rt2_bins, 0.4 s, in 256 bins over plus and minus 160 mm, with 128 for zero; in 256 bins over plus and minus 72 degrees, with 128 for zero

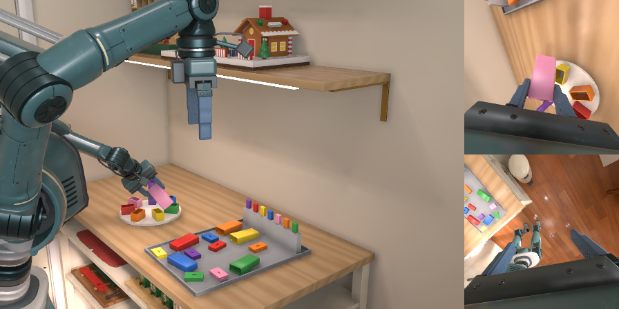R 388 -284 539, 0 0 -100, 0 -100 0, 110. L 360 489 132, 57 39 -72, -79 2 -61, 45. Base. Camera 245 -1128 737, 23 93 -28, 97 -24 -1

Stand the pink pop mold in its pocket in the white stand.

0 128 128 128 128 128 128 0 92 212 135 162 163 91 159 128 128 128
